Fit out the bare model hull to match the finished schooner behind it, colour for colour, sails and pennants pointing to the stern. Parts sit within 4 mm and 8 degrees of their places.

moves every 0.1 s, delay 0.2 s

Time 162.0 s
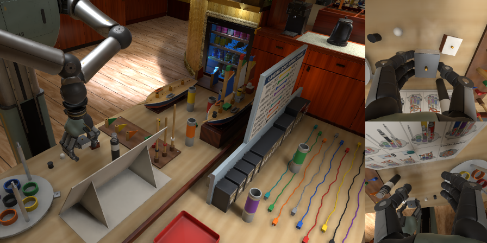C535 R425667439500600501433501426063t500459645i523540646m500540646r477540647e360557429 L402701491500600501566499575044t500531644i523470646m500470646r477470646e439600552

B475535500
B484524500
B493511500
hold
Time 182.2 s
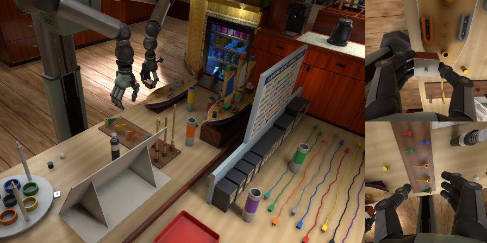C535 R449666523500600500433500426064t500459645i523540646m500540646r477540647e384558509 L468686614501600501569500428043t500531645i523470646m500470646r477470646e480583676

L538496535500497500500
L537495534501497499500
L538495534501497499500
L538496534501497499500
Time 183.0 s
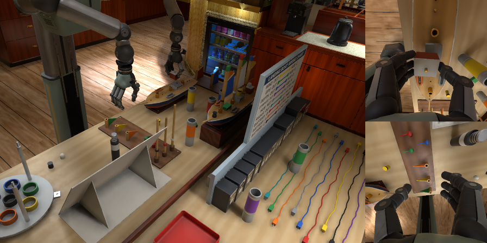C535 R449666523500600500433500426064t500459645i523540646m500540646r477540647e384558509 L503684644502600503575501434043t500531645i523470646m500470646r477470646e476578702

L536508532501497499500e500504500
L532513528
L521518519500499499500
L511519511
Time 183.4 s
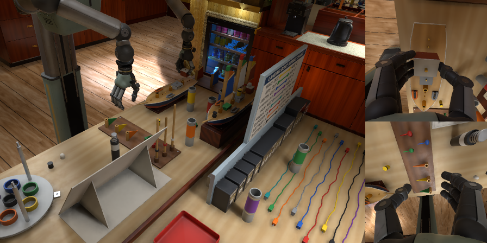C535 R449666523500600500433500426064t500459645i523540646m500540646r477540647e384558509 L519686658502600504578501437043t500531645i523470646m500470646r477470646e475578706

L503512504
hold
hold
L498498500
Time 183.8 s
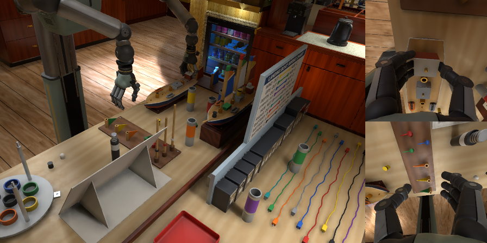C535 R449666523500600500433500426064t500459645i523540646m500540646r477540647e384558509 L524693663502600504578500438043t500531645i523470646m500470646r477470646e476582704

hold
hold
L498499499
hold
L497498498
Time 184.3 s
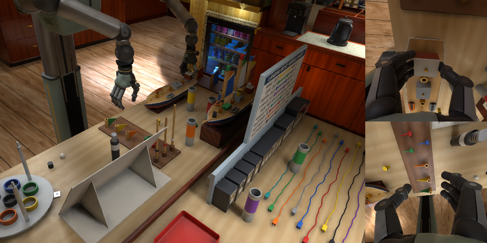C535 R449666523500600500433500426064t500459645i523540646m500540646r477540647e384558509 L524693663503600504578500438043t500531645i523470646m500470646r477470646e476582704

L498498499
hold
hold
L498501501500499501500
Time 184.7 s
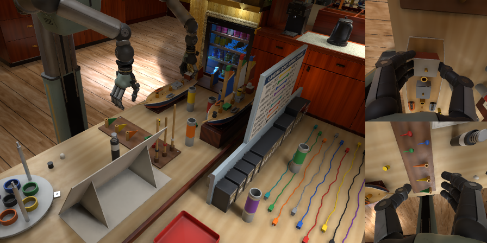C535 R449666523500600500433500426064t500459645i523540646m500540646r477540647e384558509 L524693662503600504578500438043t500531645i523470646m500470646r477470646e476582704

L498504502
L498505502501499500500
L499504501
L499503500
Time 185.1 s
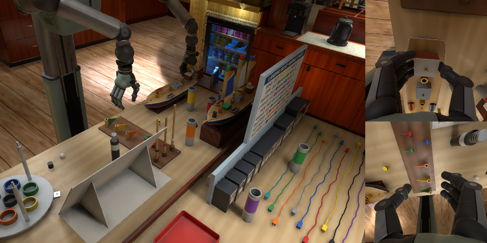C535 R449666523500600500433500426064t500459645i523540646m500540646r477540647e384558509 L524694663502600504579501438043t500531645i523470646m500470646r477470646e476582704

L498503499
L497501498
L497500497
L497501499
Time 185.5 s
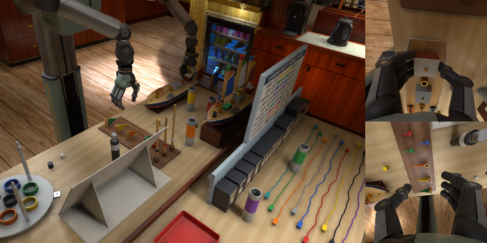C535 R449666523500600500433500426064t500459645i523540646m500540646r477540647e384558509 L524696663502600505579501439043t500531645i523470646m500470646r477470646e476584703

L499502501
L499502501
L499502501
L499501501
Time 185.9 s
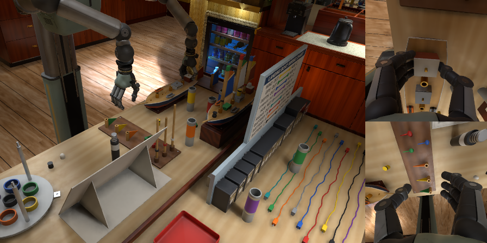C535 R449666523500600500433500426064t500459645i523540646m500540646r477540647e384558509 L523698662502600504579501439043t500531645i523470646m500470646r477470646e476584703

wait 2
L498500500500500500500t500495499i500503499m500503499r500503499
Lt500499500i500501500m500501500r500501500
L499499500t500501500i500499500m500499500r500499500
Li500499500m500499500r500499500
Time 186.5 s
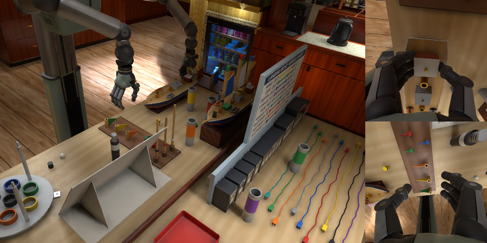C535 R449666523500600500433500426064t500459645i523540646m500540646r477540647e384558509 L523698662502600504579501439044t500531645i523470646m500470646r477470646e476585702

Lt500501500i500499500m500499500r500499500
Lt500501500i500498500m500498500r500498500
Lt500505500i500495500m500495500r500495500
Lt500509500i500492500m500492500r500492500
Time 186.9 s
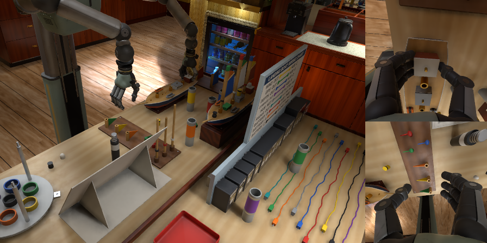C535 R449666523500600500433500426064t500459645i523540646m500540646r477540647e384558509 L523699663502600504579501439047t500533645i523469646m500468647r477469646e476585702

Lt500508500
hold
hold
hold
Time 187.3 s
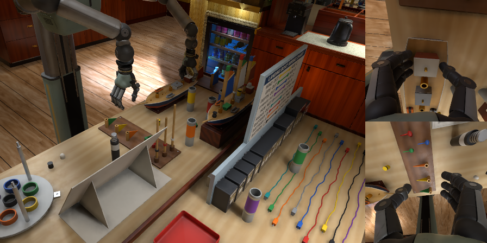C535 R449666523500600500433500426064t500459645i523540646m500540646r477540647e384558509 L523699663502600504579501439059t500539645i523462646m500462647r477462646e476585702

L498494500i500499500
L498485500
L499478500
L499476500
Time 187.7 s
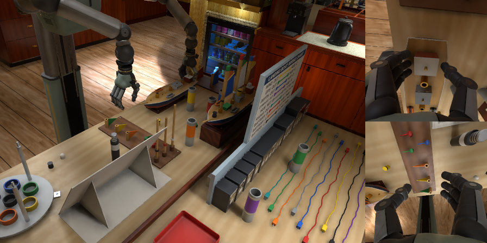C535 R449666523500600500433500426064t500459645i523540646m500540646r477540647e384558509 L523697663502600504579501439063t500541645i523461646m500460647r477461646e476584702

L498482500
L498491500
hold
hold
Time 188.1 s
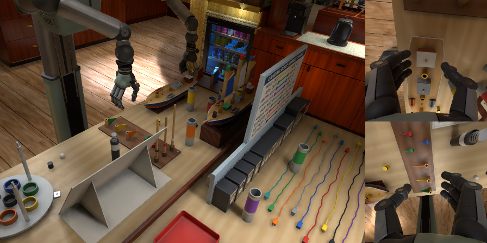C535 R449666523500600500433500426064t500459645i523540646m500540646r477540647e384558509 L523689663502600504579501439063t500541645i523460646m500460647r477461646e475580705

R487505493500507500500t500502500i500498500m500498500r500498500 L504494512
R475512485499515500500t500505500i500495500m500495500r500495500 L510489526
R465516479499521501500t500509500i500491500m500491500r500491500e474519479 L513486536
R460518476500524501500t500510500i500490500m500489500r500490500e470523478 L513487539
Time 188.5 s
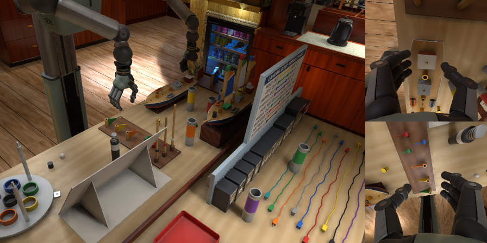C535 R446668521500600500428500431063t500459645i523539646m500540646r477539647e382558507 L525688667502600504579501439063t500541645i523460646m500460647r477461646e475580706

R458521473500525501500t500504500i500498500m500498500r500498500 L511496533
R459521472499526501500t500500501i500499500m500499500r500499500 L509505523
R459521473499526501500t500502500i500498500m500498500r500497500 L504506512
R459521473499526501500t500503500i500498500m500498500r500498500
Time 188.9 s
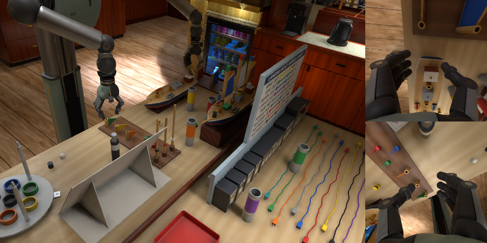C535 R429676510498600500408498461047t500467645i523531646m500532647r477531647e369566498 L531685681502600504579501439063t500541645i523460646m500460647r477461646e473578713

R458521474500526502500t500510498i500495499m500495499r500495499
R459520474500525501500t500502500i500498500m500498500r500498500
R459521474500525501500t500504500i500497500m500497500r500497500
R459520474500526501500t500498501i500500501m500500501r500500501e468518495
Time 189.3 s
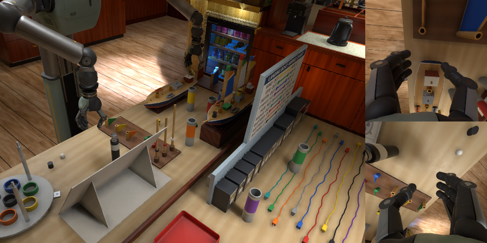C535 R412686498496600500400496500040t500471644i523529646m500529646r477529646e354572492 L532686683502600504579501439063t500541645i523460646m500460647r477461646e473579713

R459520474500526501500
R458521473500526502500r500501500
R459520473500526501500t500499500 L499499500
R460520475500525501500
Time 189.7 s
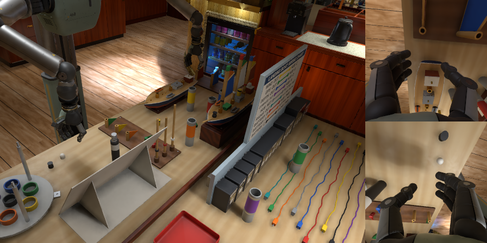C535 R394695486495600503408494538040t500471645i523528647m500528647r477528647e339579490 L532686683502600504579501439063t500541645i523460646m500460647r477461646e473579713

R461521476501525501500
R465523478501523501500
R473523483500517501500
R483521490500511500500
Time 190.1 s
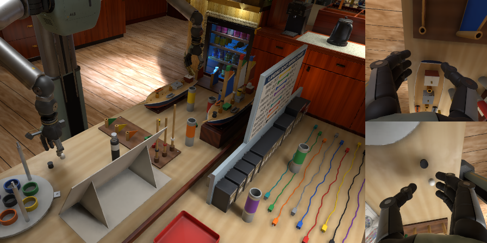C535 R377704475494600506429492570040t500470645i523528647m500529647r477528647e328584490 L532686683502600504579501439063t500541645i523460646m500460647r477461646e473579713

R493512496500506500500
hold
R500499501
R499499501
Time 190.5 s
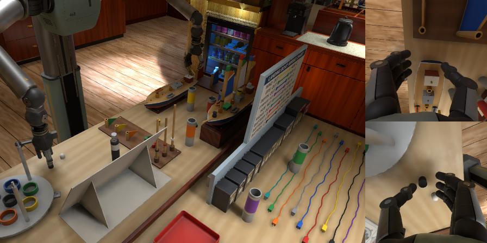C535 R372712470495600508440491580040t500470645i523528647m500529647r477528647e327588490 L532686683502600505579501439063t500541645i523460646m500460647r477461646e473579713

hold
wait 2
R501499501
hold
hold
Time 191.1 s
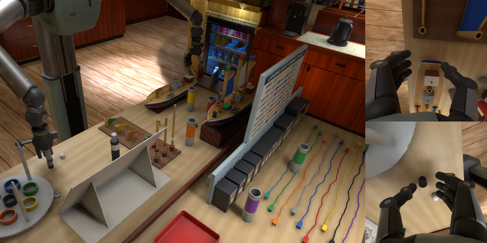C535 R372712470495600507440491580040t500470645i523528647m500529647r477528647e327588490 L532686683502600504579501439063t500541645i523460646m500460647r477461646e473579713

hold
R501507499
R503515498499500499500
R503516499
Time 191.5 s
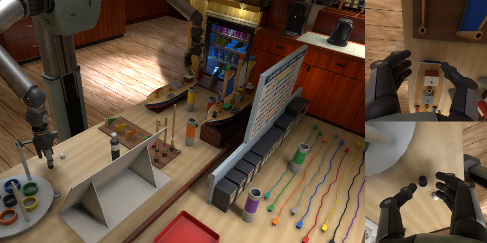C535 R372712471495600507440491580040t500470645i523528647m500529647r477528647e327588490 L532686683502600504579501439063t500541645i523460646m500460647r477461646e473579713

R501512500
R500507501
hold
hold
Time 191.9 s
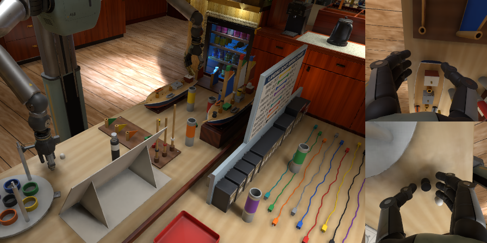C535 R373718470495600507440492580040t500470645i523528647m500529647r477528647e331592491 L532686683502600504579501439063t500541645i523460646m500460647r477461646e473579713

hold
Rt500502500i500497500m500497500r500498500
Rt500505500i500494500m500494500r500494500
Rt500509500i500491500m500491500r500491500
